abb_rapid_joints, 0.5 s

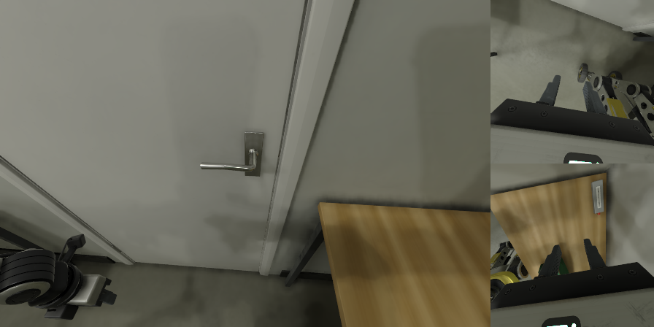R joints 52 110 -25 101 100 -115 -1, 246 -542 1221, 0 -14 -99, -1 -99 14, 44. L joints 36 87 -93 128 44 -51 58, 197 344 796, 1 0 -100, 0 -100 0, 44. Torso joints 475. Base. Head 1 47. Camera 118 1 1348, 68 1 -73, 2 -100 0
T_ROB_R: MoveAbsJ [52.1,109.9,-25.0,101.3,100.0,-114.8,-0.9], vmax, fine, tool0;
T_ROB_R: g_MoveTo 44.0;
T_ROB_L: MoveAbsJ [36.1,86.6,-93.1,127.7,44.2,-50.5,58.4], vmax, fine, tool0;
T_ROB_L: g_MoveTo 44.3;
Set_torso [474.7];
Set_base [0.0,0.0,0.0];
Set_head [1.0,46.9];

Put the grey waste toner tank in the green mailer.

T_ROB_R: MoveAbsJ [51.6,109.5,-24.6,101.1,99.8,-115.0,-0.7], vmax, fine, tool0;
T_ROB_L: MoveAbsJ [36.2,86.4,-93.0,127.4,44.7,-50.7,58.1], vmax, fine, tool0;
Set_base [26.1,0.0,0.0];
